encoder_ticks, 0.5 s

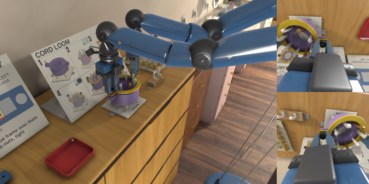R joints -20 57 50 0 -107 -157, 679 4 1160, 0 0 -100, 6 100 0, 24. L joints -5 62 39 0 -101 157, 733 161 1159, 0 0 -100, 47 88 0, 22. Torso joints 831. Camera 464 869 1676, 18 -80 -58, -97 -23 2
1818,2692,2621,2045,832,265,24,1993,2755,2491,2048,896,3833,22,831

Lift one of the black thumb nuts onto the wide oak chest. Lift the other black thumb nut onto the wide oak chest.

1830,2698,2657,2050,792,463,14,2002,2746,2556,2049,841,3637,14,831
